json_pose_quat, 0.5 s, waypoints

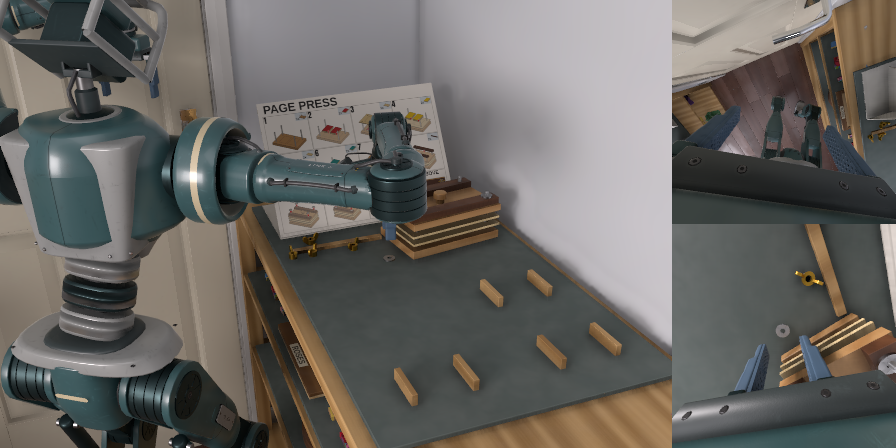R 288 -456 78, 0 0 -100, 95 33 -1, 42. L 389 150 310, 0 0 -100, 0 -100 0, 110. Base. Camera -982 -743 708, 86 27 -43, 28 -96 -4
{"right": {"position": [0.288, -0.456, 0.078], "rotation": [0.001, -0.580, -0.815, 0.003], "gripper": 0.042}, "left": {"position": [0.389, 0.150, 0.310], "rotation": [0.000, 1.000, 0.000, 0.000], "gripper": 0.110}, "base": [0.000, 0.000, 0.000]}

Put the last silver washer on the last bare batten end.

{"right": {"position": [0.286, -0.457, 0.020], "rotation": [0.000, -0.581, -0.814, 0.002]}}
